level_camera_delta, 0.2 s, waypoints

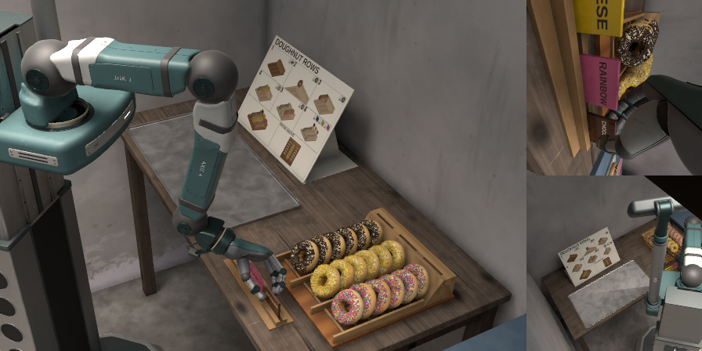R 21 1069 1084, 38 64 -67, 87 2 50, 19, tips 15 30 124, 21 64 125, 4 64 125. Base. Camera 1903, 1 57 82, 100 -1 0

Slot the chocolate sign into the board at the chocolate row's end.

R500504500500500500500t500500501i500500500m500500500 B500500500
